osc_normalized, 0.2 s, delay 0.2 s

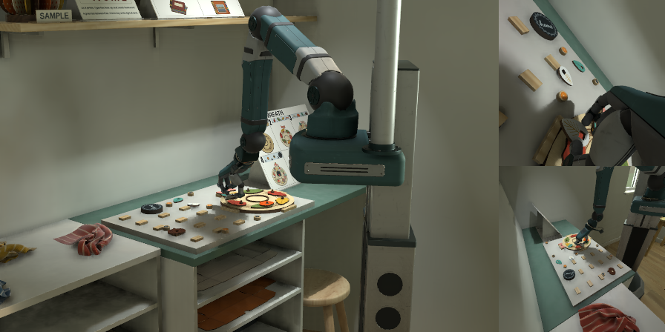R 362 -373 59, -11 -14 -98, 79 -61 0, 15, tips 18 26 106, 18 67 108, 6 44 65. Base. Camera 65 1711 676, 11 -96 -24, -99 -12 0

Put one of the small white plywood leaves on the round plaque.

[-0.001, 0.000, -0.016, 0.000, 0.000, 0.000, 0.74, 0.000, 0.000, 0.000, 0.000, 0.000, 0.000, 0.000, 0.000, 0.007, 0.000, 0.000, 0.000]
